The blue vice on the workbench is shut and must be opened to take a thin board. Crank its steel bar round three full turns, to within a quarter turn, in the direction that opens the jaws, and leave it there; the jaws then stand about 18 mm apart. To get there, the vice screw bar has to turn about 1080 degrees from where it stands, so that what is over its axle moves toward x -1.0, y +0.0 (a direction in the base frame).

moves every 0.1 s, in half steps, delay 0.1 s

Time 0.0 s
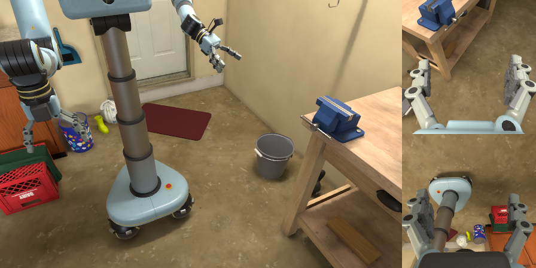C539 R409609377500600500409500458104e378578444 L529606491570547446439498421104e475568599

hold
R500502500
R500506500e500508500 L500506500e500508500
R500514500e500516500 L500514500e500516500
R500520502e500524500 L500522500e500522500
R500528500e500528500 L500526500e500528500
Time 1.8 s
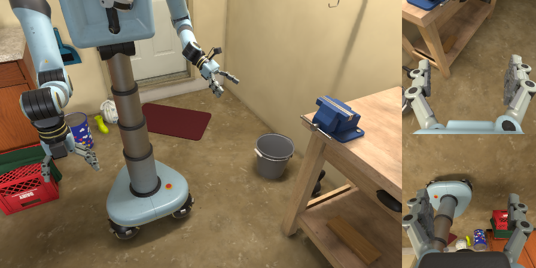C539 R409638377500600501409500458104e378605445 L529634491570547446439498421104e473595599

R500540500e500544500 L498542500e500540500
R500544500e500544500 L498544500e500542500
R500544500e500544500 L500542500e502542500
R500544500e500544500 L500542502e502540500
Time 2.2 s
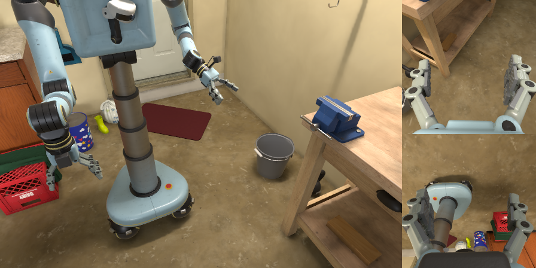C539 R409647377500600500409500458104e378614445 L529643491569547446439498421104e473604599

R500546502e500544500 L500542500e500540500
R498546502e500544500 L500544500e500540500
R498546502e500544500 L500542500e502540500
R498546500502500500500e500544498 L500540502e502540502
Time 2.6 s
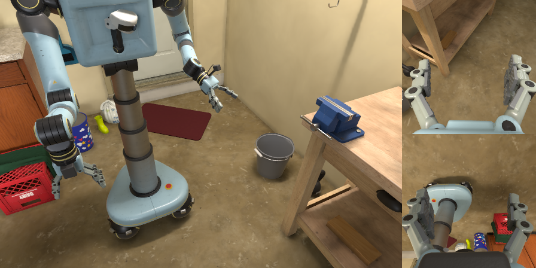C539 R409657377500600501409500458104e378623445 L529652491570547446439498421104e473613598

R500546502e502544498 L500540502e502540502
R500548502e502544500 L500542500e500542500
R498548502500500502500e502544502 L500542500e500540498
R498548502e500544500 L500540500e502540500
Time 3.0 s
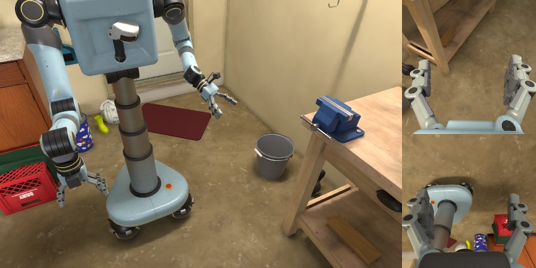C539 R409666377500600502409500458104e378633445 L529661491570547446439499421104e474621599

R498548502502500500500e500544500 L500542500e502540500
R498548502502500500500e500544500 L498542500e502540500
R498550502502500502500e500546500 L498542500e502540500
R498550502e502548500 L500542500e502540500
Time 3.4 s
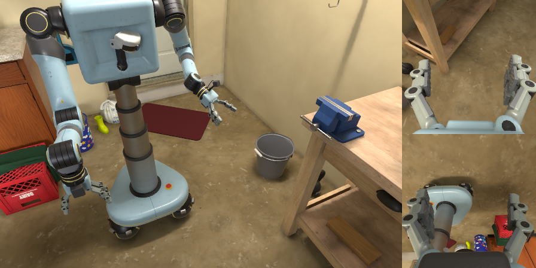C539 R409677377499600503409500458104e378642445 L529670491570547446439498421104e474629598

R499550504e500548500 L500542500e504540499
R499552504502500500500e500548500 L500544500e502540500
R499556504e500548500 L500544502e502540500
R498556502502500502500e500546500 L500544500e502538500
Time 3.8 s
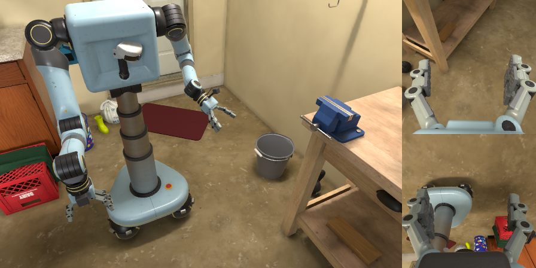C539 R409688378498600504409500458104e378652445 L529679491570547446439498421104e474638598

R499552504502500502500e502546500 L500540500e502538500
R499552504502500502500e500546500 L500542500e502538500
R499552504502500502500e500546500 L500540500e504538499
R499552504502500502500e500546500 L500540500e502536500
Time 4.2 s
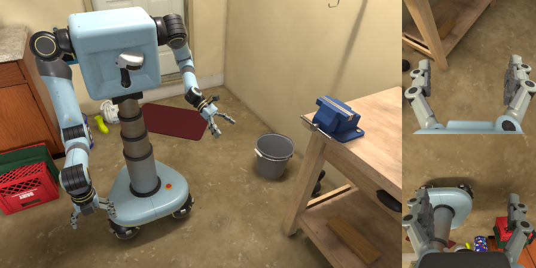C539 R408699379497600506409500458104e378662445 L529688491570547446439498421104e475646598

R499548504502500500500e500546500 L498536500e504534499
R499542504502500500500e500546498 L498532500e508532501
R496534502502500502500e500538498 L500524500e510528503
R498522502e500526498 L500518500e506518501
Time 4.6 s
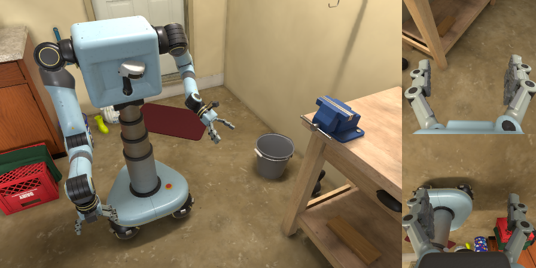C539 R408709380497600507409500458104e378672445 L529696491569547446439498421104e476653598

R500512502e500512500 L500510500e502510500
hold
L500500500
hold
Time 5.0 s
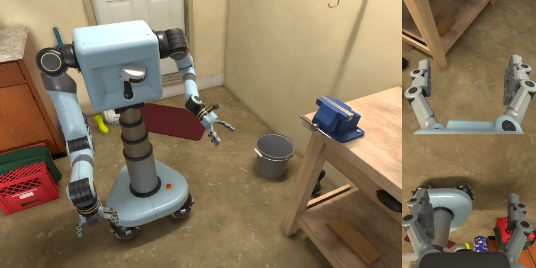C539 R408712380496600508409500458104e378675445 L529698491570547446439498421104e477656599

hold
L507490491500496498460
L517478478499490494460
L531458458499482490460
L541444444498474486460
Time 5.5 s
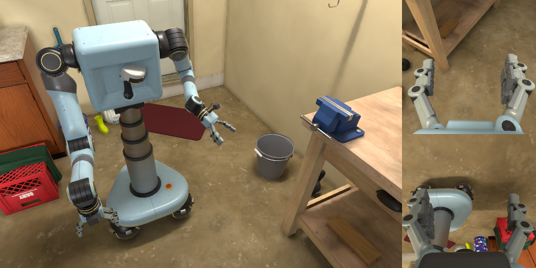C539 R408713380496600508409500458104e378675445 L532695488573545449443500418090e475659596

L548436437498472484460
L550434437498470484460
L551434439498470484460
L551434439498470484460
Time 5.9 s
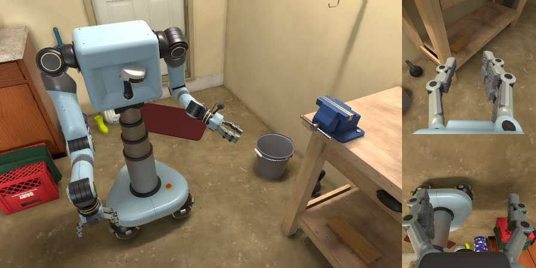C539 R408713380496600508409500458104e378675445 L542682474587536465461504408034e466677571

L553434441498470484500
L555434440496472484500
L557434442498472482500
L560434446498470482500
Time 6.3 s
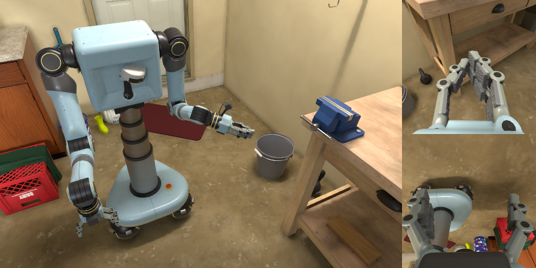C539 R408713380496600508409500458104e378675445 L553669462595525483481505402000e467686541

L562436450498470484500
L564436451498470484500
L571438459498472484500
L576442464498472484500
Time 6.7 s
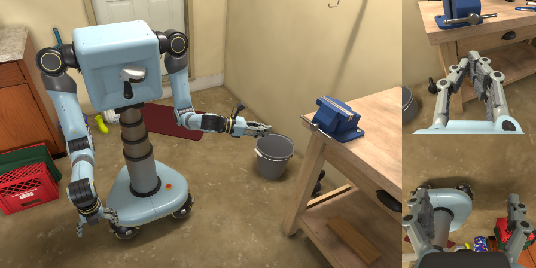C539 R408713380496600508409500458104e378675445 L566655451599514504504505400000e478684515

L584448479498472482500
L588456491498472484500
L573472505498478488500
L552486513497484492500
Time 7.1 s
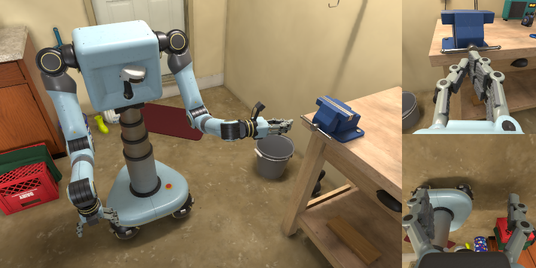C539 R408713380496600508409500458104e378675445 L583645446597503524524502403000e495675500

L526496513499492494500
hold
hold
hold
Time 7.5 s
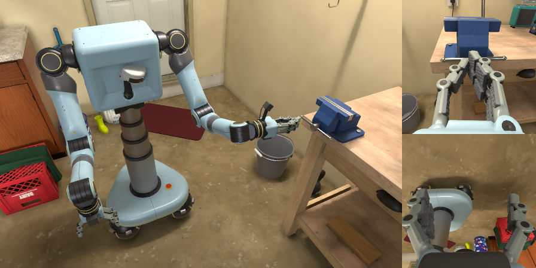C539 R408713380496600508409500458104e378675445 L588644448596500529529500404000e501672498

L530492514498504500500
L562482528
L578478540500504500500
L570484541
L549496538
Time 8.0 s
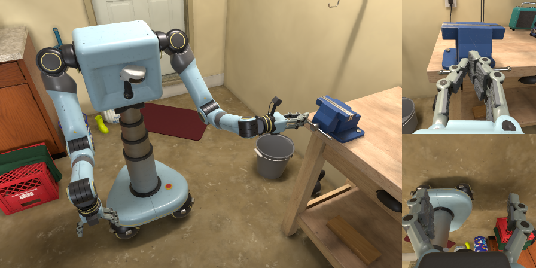C539 R408713380496600508409500458104e378675445 L599642453596500527527500404000e510670504

L527510535
L503536536
L488560534
L490580517
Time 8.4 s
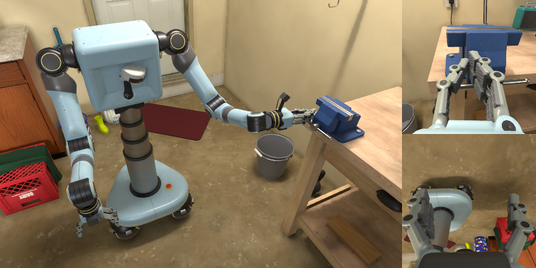C539 R408713380496600508409500458104e378675445 L605644460596500526526500404000e516670512

L501600496501498504500
L516602468
R502500500 L527580442
L532540421
